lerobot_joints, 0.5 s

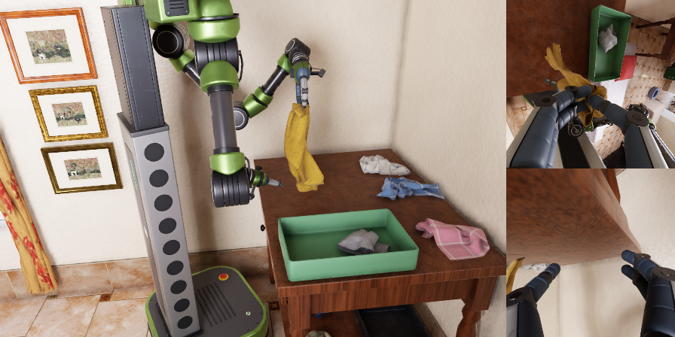R joints -69 -39 117 -67 -77 -16, 319 -64 824, 69 46 -56, -55 84 0, 89, tips 0 -54 145, 12 52 147, -12 53 146. L joints -30 31 110 74 -103 140, 412 -174 1152, -22 -45 -86, -37 -78 50, 0, tips 0 5 140, 12 -7 144, -12 -7 144. Torso joints 629. Base. Camera -327 -1252 1542, 39 81 -43, 89 -46 -5
{"right_j1.pos": -69.5, "right_j2.pos": -38.6, "right_j3.pos": 116.9, "right_j4.pos": -66.5, "right_j5.pos": -77.5, "right_j6.pos": -16.2, "right_grip.pos": 71, "right_thumb_x.pos": 0.0, "right_thumb_y.pos": -53.8, "right_thumb_z.pos": 145.3, "right_index_x.pos": 11.5, "right_index_y.pos": 52.4, "right_index_z.pos": 146.9, "right_middle_x.pos": -11.5, "right_middle_y.pos": 52.8, "right_middle_z.pos": 146.4, "left_j1.pos": -30.3, "left_j2.pos": 30.9, "left_j3.pos": 109.9, "left_j4.pos": 74.0, "left_j5.pos": -102.5, "left_j6.pos": 140.0, "left_grip.pos": 0, "left_thumb_x.pos": 0.0, "left_thumb_y.pos": 4.5, "left_thumb_z.pos": 140.3, "left_index_x.pos": 11.5, "left_index_y.pos": -6.9, "left_index_z.pos": 143.9, "left_middle_x.pos": -11.5, "left_middle_y.pos": -7.1, "left_middle_z.pos": 143.8, "t1.pos": 628.8, "forward.pos": 0.0, "left.pos": 0.0, "turn_left.pos": 0.0}

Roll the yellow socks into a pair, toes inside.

{"right_j1.pos": -69.5, "right_j2.pos": -38.6, "right_j3.pos": 116.9, "right_j4.pos": -66.5, "right_j5.pos": -77.5, "right_j6.pos": -16.2, "right_grip.pos": 71, "right_thumb_x.pos": 0.0, "right_thumb_y.pos": -54.0, "right_thumb_z.pos": 146.1, "right_index_x.pos": 11.5, "right_index_y.pos": 52.7, "right_index_z.pos": 146.9, "right_middle_x.pos": -11.5, "right_middle_y.pos": 52.6, "right_middle_z.pos": 147.1, "left_j1.pos": -31.7, "left_j2.pos": 30.2, "left_j3.pos": 109.6, "left_j4.pos": 72.8, "left_j5.pos": -101.3, "left_j6.pos": 139.1, "left_grip.pos": 0, "left_thumb_x.pos": 0.0, "left_thumb_y.pos": -15.1, "left_thumb_z.pos": 128.4, "left_index_x.pos": 11.5, "left_index_y.pos": 11.0, "left_index_z.pos": 134.6, "left_middle_x.pos": -11.5, "left_middle_y.pos": 10.7, "left_middle_z.pos": 134.7, "t1.pos": 628.8, "forward.pos": 0.0, "left.pos": 0.0, "turn_left.pos": 0.0}
